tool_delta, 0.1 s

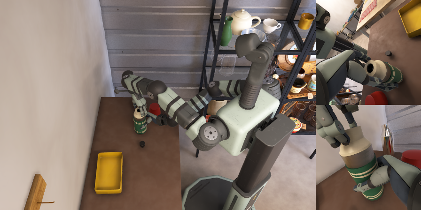R -108 1351 1039, -86 41 -32, -35 -1 94, 68, tips 13 -2 105, 18 82 106, 4 75 107, -10 76 103. L -103 1245 1039, 0 100 0, -62 0 78, 61, tips 13 -2 105, 20 -76 106, 5 -77 106, -9 -34 55. Base. Camera 1425, 0 76 66, 100 0 0

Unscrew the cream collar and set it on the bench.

R499500500500500500485t499526501i500490502m500488499r500494500 L500500500500500500501t500500500i500498499m500501500r501500500 B500500500
